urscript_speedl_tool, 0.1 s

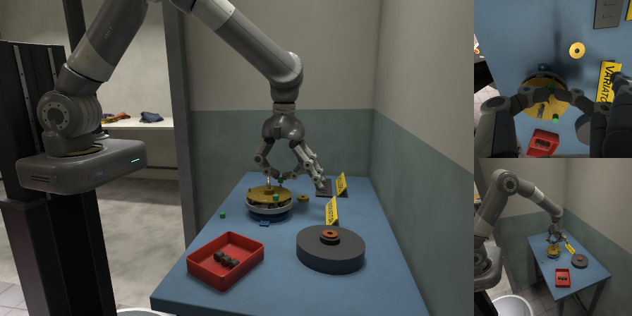R 112 270 778, -3 100 1, 92 4 -40, 6, tips 0 -17 159, 30 105 171, 0 12 160, -30 109 169. Base. Camera 361, -1 26 97, 100 4 0

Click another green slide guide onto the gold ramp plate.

speedl(in_tool([-0.001, 0.005, 0.016, 0.00, 0.01, 0.26]), a=5)
rq_move(255)
set_thumb([0.000, 0.010, -0.008])
set_index([0.000, -0.012, 0.006])
set_middle([0.000, 0.000, 0.000])
set_ring([0.000, -0.028, 0.019])
set_base([0.000, 0.000, 0.00])
